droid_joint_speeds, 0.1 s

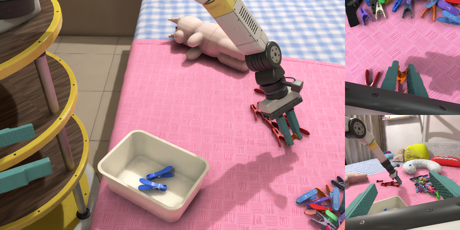R joints 32 59 12 121 77 67 -12, 516 -13 880, 23 97 -7, 95 -21 22, 110. L joints 48 89 -5 45 57 23 65, 646 646 548, 53 7 -85, -22 -95 -22, 19. Camera 952 -124 1298, -55 51 -66, 68 73 0

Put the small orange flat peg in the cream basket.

[0.00, 0.00, 0.00, 0.00, 0.00, 0.00, 0.00, 0.00, 0.01, -0.04, 0.04, 0.09, 0.01, -0.04, -0.06, 0.86]
